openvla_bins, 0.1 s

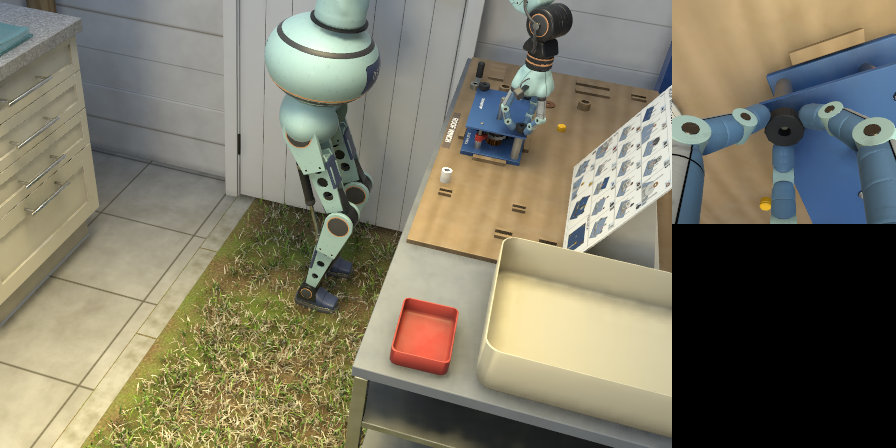R 439 -233 1726, -8 80 59, -43 -57 70, 25, tips 0 -20 146, 18 11 147, -18 10 147. Base. Camera 1755, 8 -80 -59

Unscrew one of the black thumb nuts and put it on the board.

128 128 128 125 159 151 61 128 126 128 129 129 128 127 129 128 128 128 128
